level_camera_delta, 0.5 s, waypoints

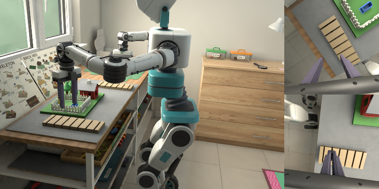R -113 504 1800, 1 100 0, -98 1 20, 5. L -323 482 1161, 0 100 0, 58 0 82, 62. Base. Camera 641, 2 34 94, 100 -5 0

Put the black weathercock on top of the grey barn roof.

R356439365500496500495 L500500500500500500500 B500500500
